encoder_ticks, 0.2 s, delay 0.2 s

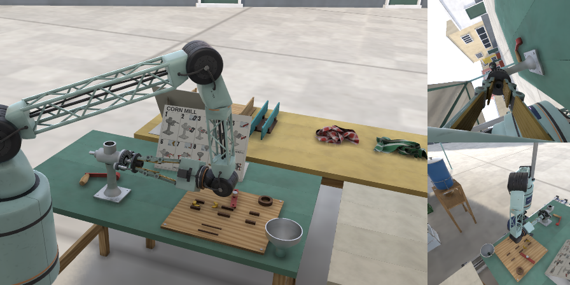R joints 53 69 103 37 96 -55, 471 -248 166, 0 100 -1, -50 -1 -87, 27. Torso joints 219. Base. Camera -891 -976 1010, 86 28 -43, 33 -94 5
2651,2832,3220,2472,3141,1419,27,219,0,0,2048

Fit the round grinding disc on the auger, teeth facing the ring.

2646,2830,3234,2477,3133,1413,0,219,0,0,2048
